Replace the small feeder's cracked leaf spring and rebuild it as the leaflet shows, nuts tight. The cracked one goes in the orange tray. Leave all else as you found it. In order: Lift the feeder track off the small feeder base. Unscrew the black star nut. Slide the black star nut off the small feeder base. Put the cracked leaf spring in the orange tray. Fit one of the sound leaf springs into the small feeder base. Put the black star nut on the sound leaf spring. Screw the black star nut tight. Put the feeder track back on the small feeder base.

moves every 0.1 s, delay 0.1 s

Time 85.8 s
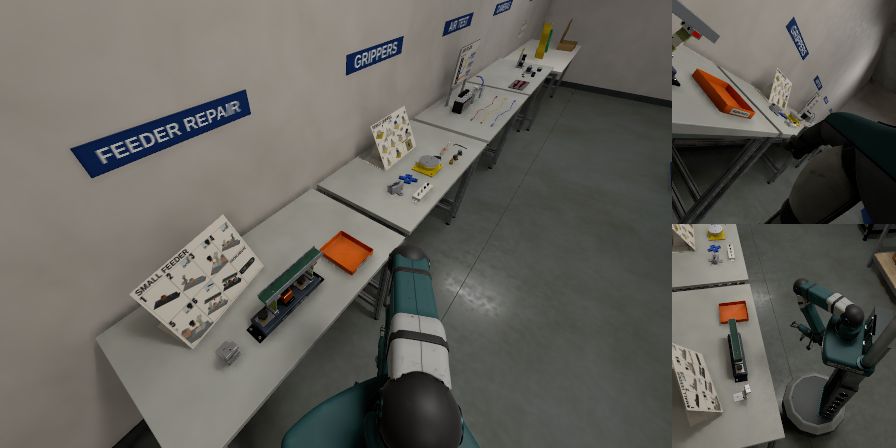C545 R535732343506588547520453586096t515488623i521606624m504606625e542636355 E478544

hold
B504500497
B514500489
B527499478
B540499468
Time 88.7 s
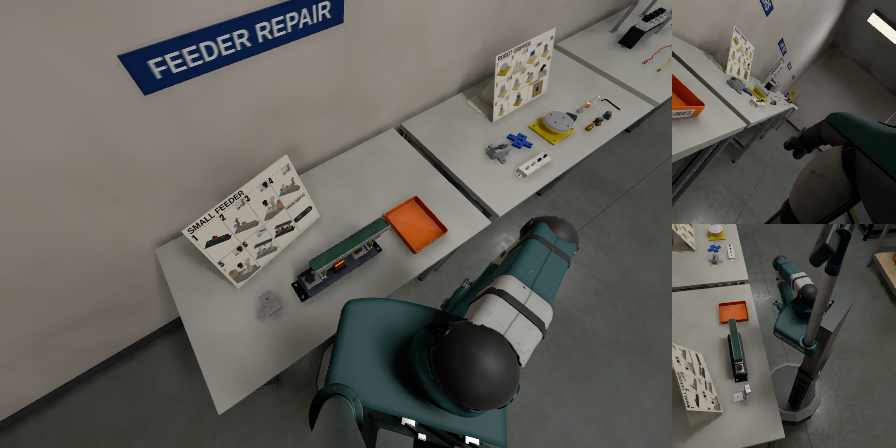C564 R597726302533588534568453556096t515488623i521606624m504606625e609630306 E516563

hold
hold
hold
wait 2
R504500511498497500500t500509501i500491501m500491500
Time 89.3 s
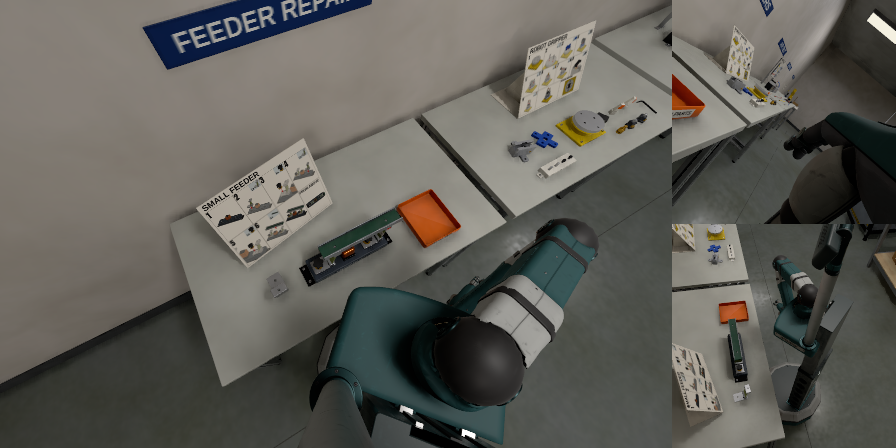C565 R600726297535588532571453552096t515488623i521606624m504606625e612630301 E519565

R508500524496493500500t500505501i500497501m500498500
R512499538493489500500t500521504i500487503m500491501
R512497548491487500500t500505500i500496500m500495500
R507492553491485500500i500498499
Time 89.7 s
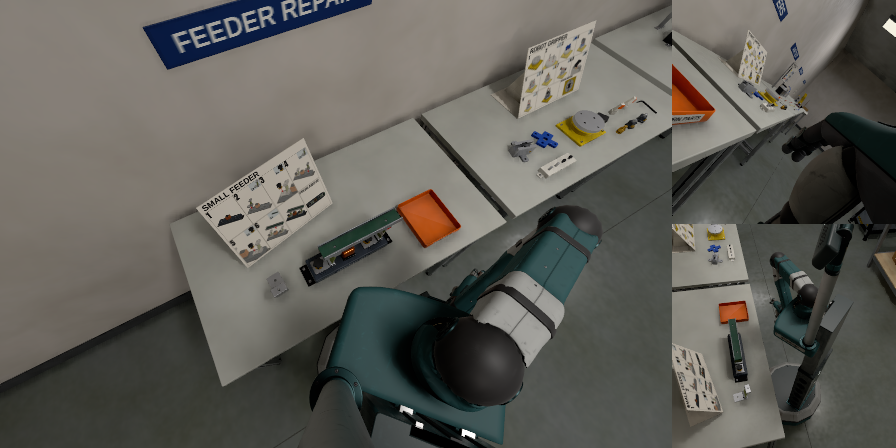C565 R603726306532590530566456561088t515497625i521599626m504601626e610621307 E519565

R500486554492484500500i500502498m500497499
R492481553493484500500t500502500i500499500
R484479551493484500500t501521500i500486501m500491500
R477477547493484500500t500499500i500499500m500499500
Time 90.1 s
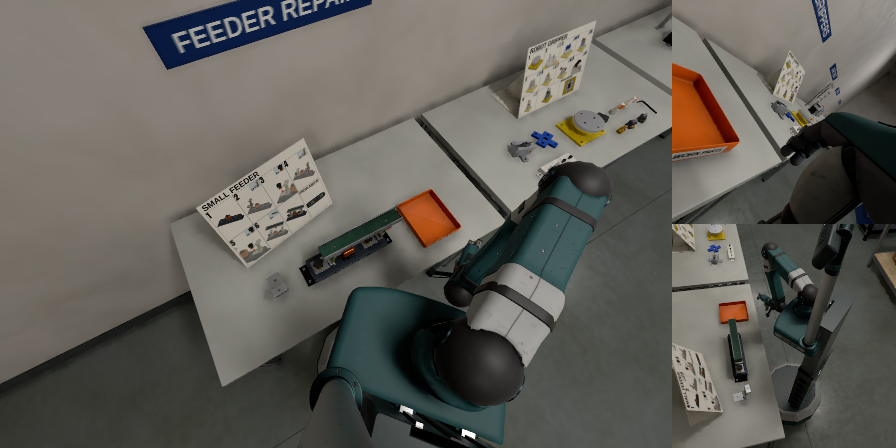C565 R604721328527593525550464579080t515500625i521595625m504595625e599600316 E519565

R471476543494484500500m500502500
R465476538494485501500
R460476534494485501500
R456476528495485500500
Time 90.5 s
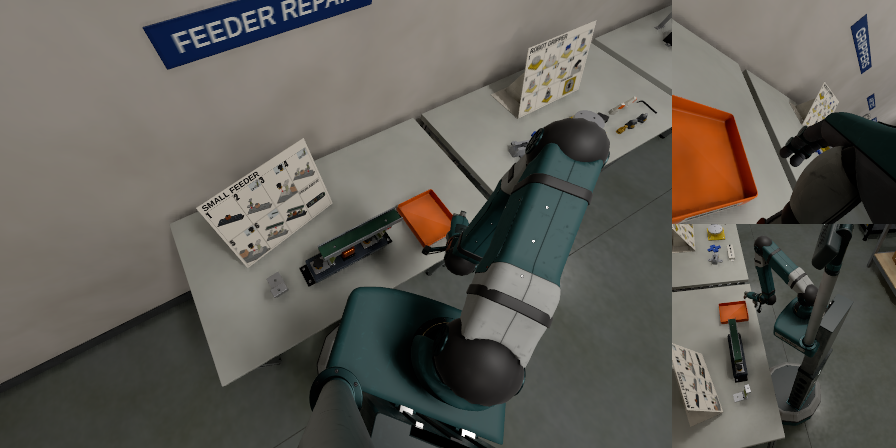C565 R592712346521595522531472591078t515501625i521594626m504594625e583582321 E519565

R452477524495485500500
R449479519495485500500
R447481514495484500500
R445483507495485500500
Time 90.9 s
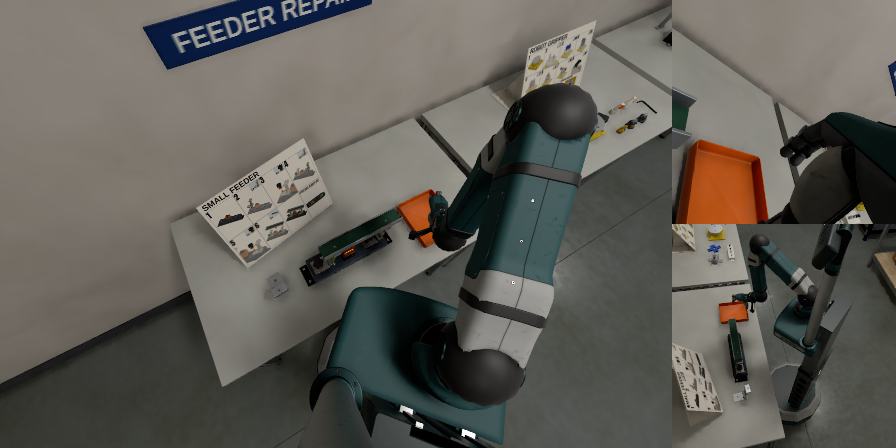C565 R574702356517597518509480597080t515499625i521594625m504594625e566568321 E519565

R444485503495485500500
R443488498494484500500
R442492493494484499500
R443496488495483499500
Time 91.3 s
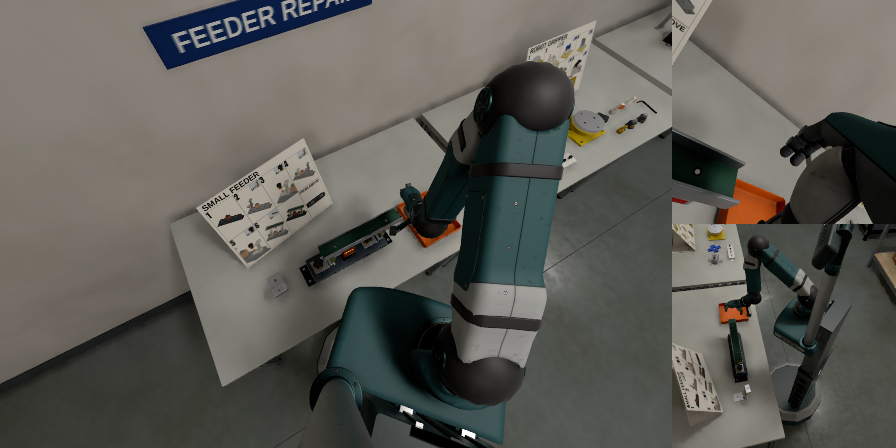C565 R551696357514598514487488598080t515499625i521594625m504594625e551559317 E519565

R444499483495483499500
R447503479495484499500
R452506478495485499500
R462507481496488499500
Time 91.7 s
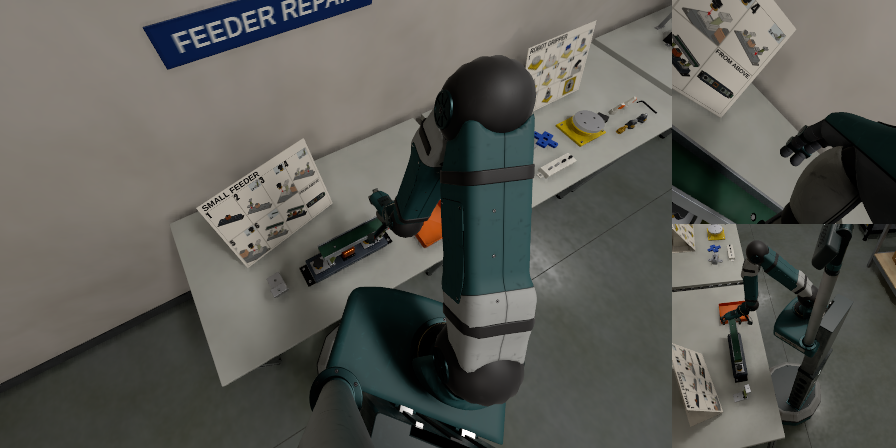C565 R529695351514598510464495593080t515499625i521594625m504594625e537556314 E519565

R473506486497491499500
R485504492
hold
R498500499
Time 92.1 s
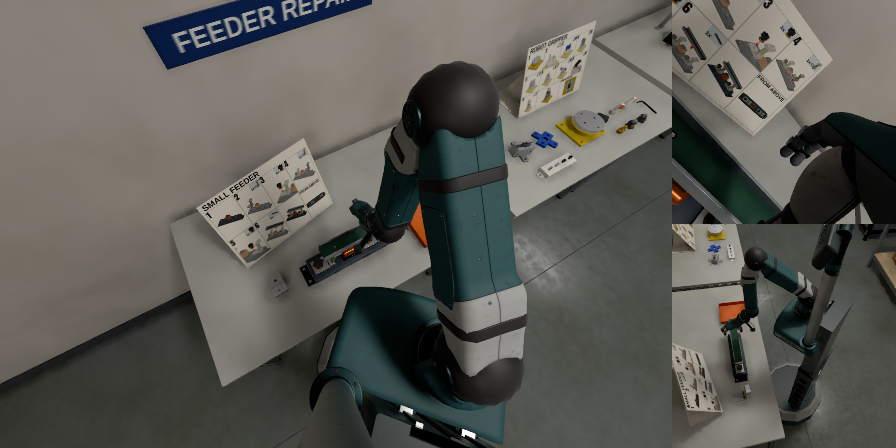C565 R518698345515599508452500587080t515499625i521594625m504594625e529557313 E519565

hold
hold
R500500500500500500500
R500505499t500504500i500495500m500495500
R500513498
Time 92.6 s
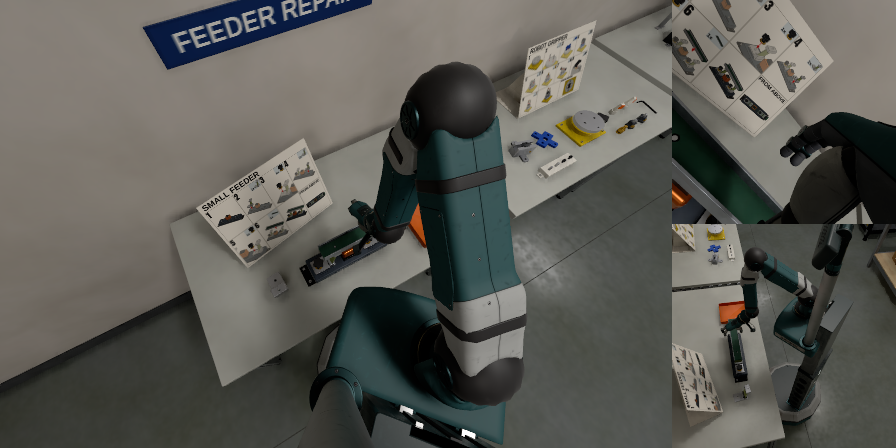C565 R517698344514599508452500587080t515499625i521594625m504594625e529557313 E519565

R500521498t500504500i500495500m500495500
R500525498t500504500i500495500m500495500
R500525498t500504500i500495500m500495500
R500521499t500504500i500495500m500495500
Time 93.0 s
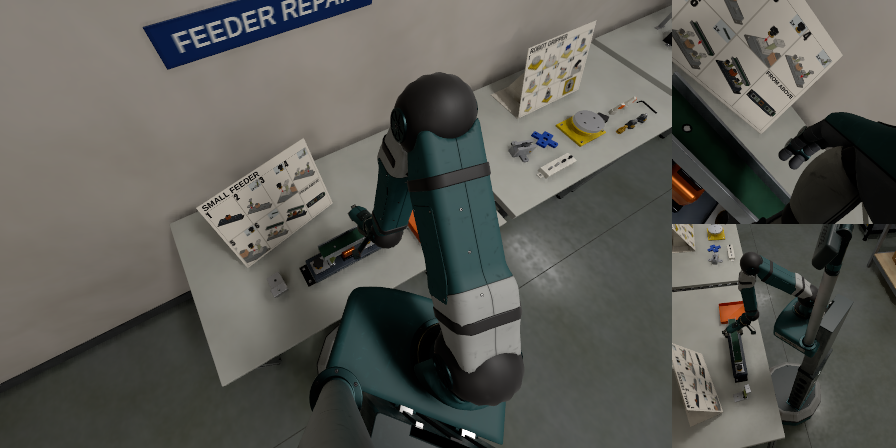C565 R517705344514599508452500587069t515504625i521588625m504588625e527564318 E519565

R500514499t500504500i500495500m500495500
R500507500i500495500m500495500
Rt500504500i500495500m500495500
Rt500504500i500495500m500495500
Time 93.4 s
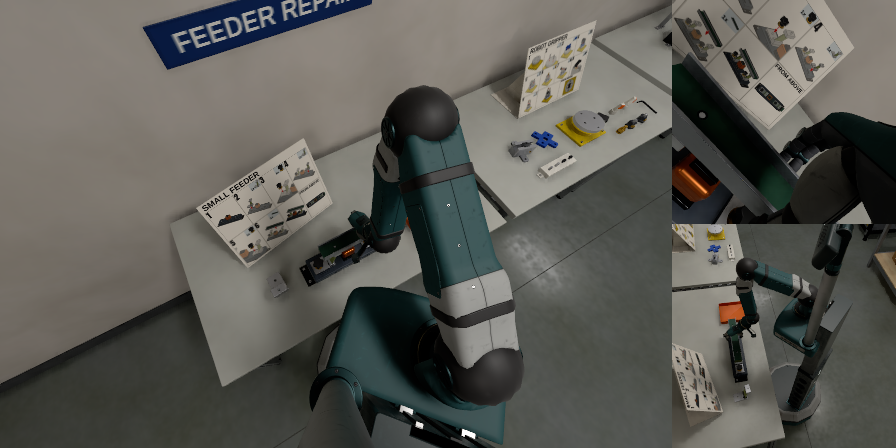C565 R517712343514599508451500587058t515509625i521581625m504582625e526571321 E519565

Rt500504500i500495500m500495500
Rt500504500i500495500m500495500
Rt500504500i500495500m500495500
Ri500497500m500499500
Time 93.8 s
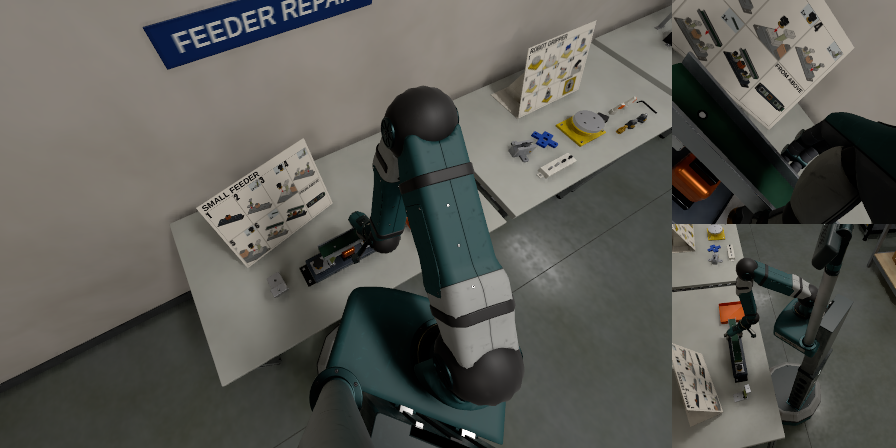C565 R517712343514599508451500587047t515513625i521575626m504575625e526571321 E519565

Rt501515498i500491498m500496499
Rt501526495i499484496m500493498
Rt502529493i499482495m500491497
Rt502530493i499479495m500488497
R500497500
R500492500
R500486500i500480495
R500482500
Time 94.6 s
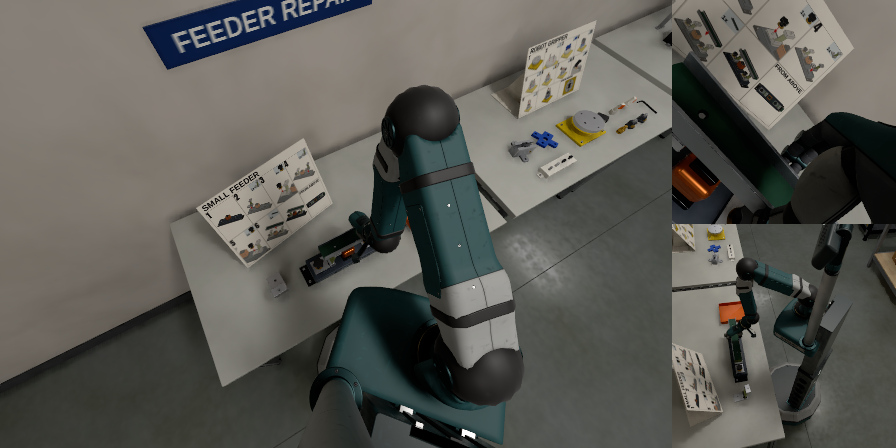C565 R517711343514599508451500587044t515515625i520574625m504574625e526570321 E519565

R499480505500501501500
R498482514499503502500
R498488527499505502500
R500496540499507503500
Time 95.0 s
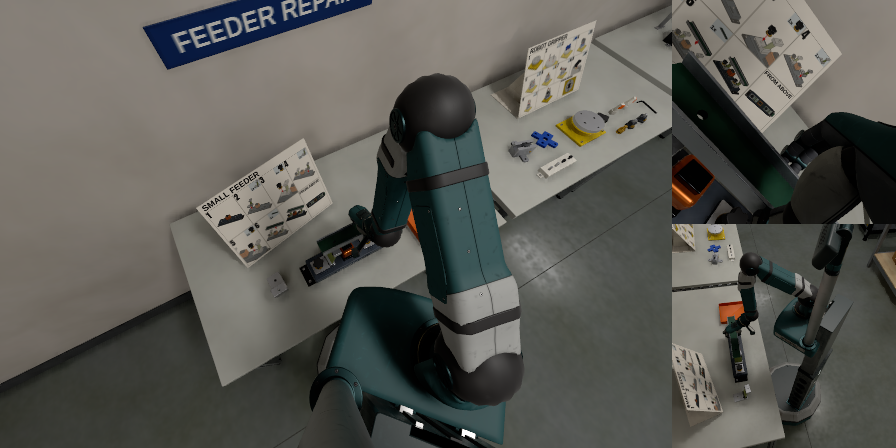C565 R517704346513599507453500588044t515515625i521573625m504574625e527563317 E519565

R504504548500507502500
R509512549500507501500
R512518546500506500500
R515522543501505500500
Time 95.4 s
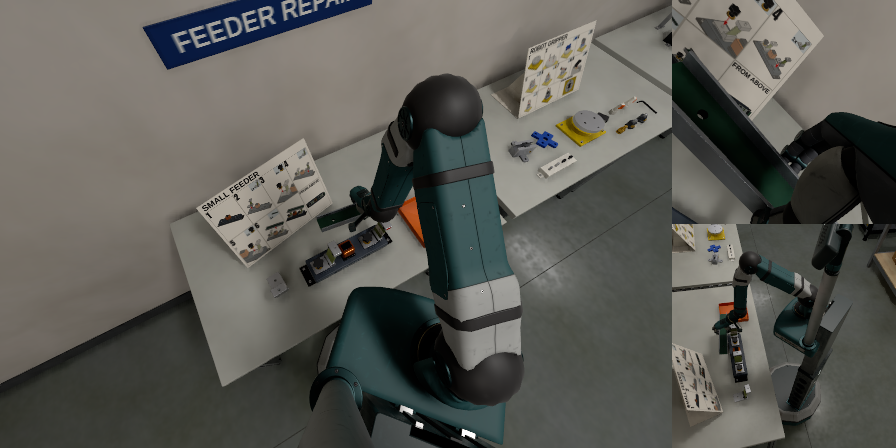C565 R518706364511599505462500593044t515515625i521573625m504574625e531566320 E519565

R517525542501504499500
R518527540501503498500
R519529539501503498500
R519530538
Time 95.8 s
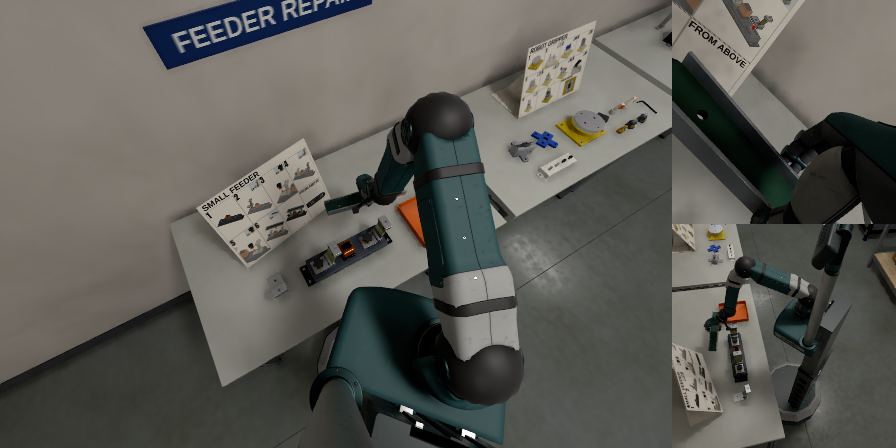C565 R524716382512599504468500595044t515515625i521573625m504574625e535580327 E519565

R519531537501502498500
R519532536501502499500
R518533534501503499500
R516534532
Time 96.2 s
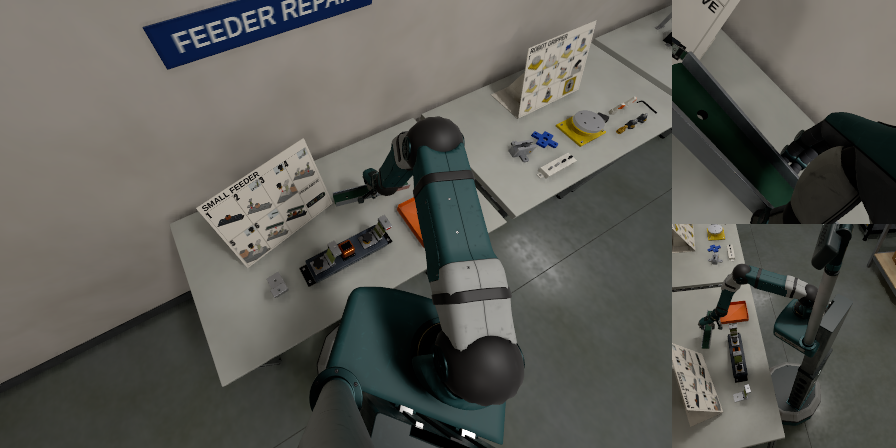C565 R532730397514599503471501596044t515515625i521573625m504574625e540597333 E519565

R513531526501501499500
R509527517
R505520509
R502515503
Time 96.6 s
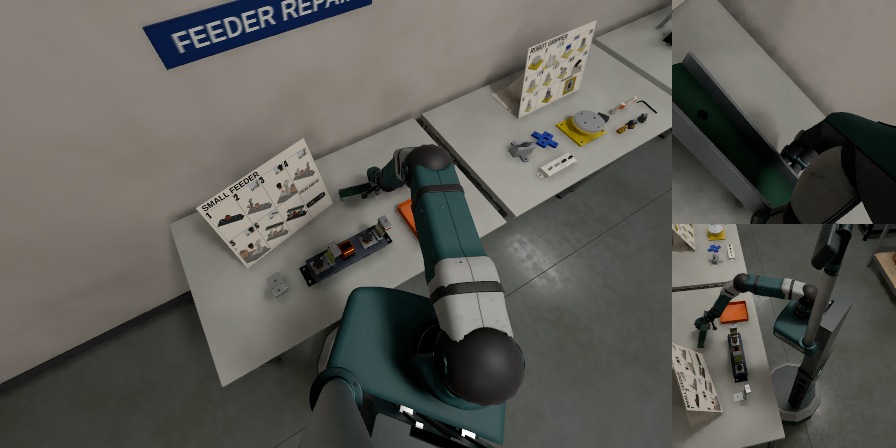C565 R537744408516599503474501596044t515515625i521573625m504574625e543615334 E519565

R501508501501500500500
R500503499
hold
R500499499
